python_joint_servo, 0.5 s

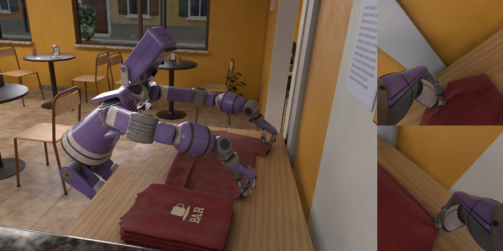R joints -37 128 56 89 76 -39 42, 650 -274 37, 2 0 -100, 99 10 2, 0, tips 15 43 124, 22 50 126, 5 51 126, -13 47 122. L joints 116 27 -82 46 67 -51 24, 768 224 16, 2 0 -100, -100 1 -2, 0, tips 13 -37 125, 22 -49 125, 3 -48 126, -13 -47 121. Torso joints 284. Base. Camera 608 -1317 698, -16 92 -36, 98 18 3
right.servo_j([-0.649, 2.242, 0.981, 1.555, 1.318, -0.675, 0.741])
right.gripper.move(0.000)
right.move_thumb(0.015, 0.043, 0.124)
right.move_index(0.022, 0.050, 0.126)
right.move_middle(0.005, 0.051, 0.126)
right.move_ring(-0.013, 0.047, 0.122)
left.servo_j([2.027, 0.467, -1.439, 0.805, 1.170, -0.887, 0.423])
left.gripper.move(0.000)
left.move_thumb(0.013, -0.037, 0.125)
left.move_index(0.022, -0.049, 0.125)
left.move_middle(0.003, -0.048, 0.126)
left.move_ring(-0.013, -0.047, 0.121)
torso.move(0.284)
base.move(0.000, 0.000, 0.000)

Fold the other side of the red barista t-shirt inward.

right.move_thumb(0.020, 0.075, 0.106)
right.move_index(0.018, 0.028, 0.114)
right.move_middle(0.005, 0.038, 0.120)
left.servo_j([2.036, 0.487, -1.437, 0.841, 1.165, -0.907, 0.438])
left.move_thumb(0.019, -0.073, 0.107)
left.move_index(0.018, -0.028, 0.114)
left.move_middle(0.005, -0.036, 0.119)
